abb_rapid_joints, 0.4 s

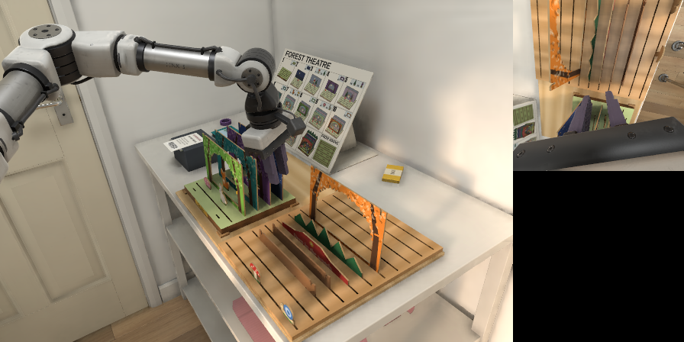R joints -62 105 97 103 -99 -74 27, 761 94 176, 14 -1 -99, -91 -39 -12, 25. Torso joints 682. Base. Camera 408 -507 591, 39 77 -50, 86 -50 -9
MoveAbsJ [-62.5,104.9,96.9,103.4,-98.7,-73.6,27.2], vmax, fine, tool0;
g_MoveTo 25.3;
Set_torso [682.0];
Set_base [0.0,0.0,0.0];

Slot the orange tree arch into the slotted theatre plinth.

MoveAbsJ [-50.1,102.5,96.5,87.8,-102.1,-82.1,46.8], vmax, fine, tool0;
Set_base [0.1,0.2,0.0];
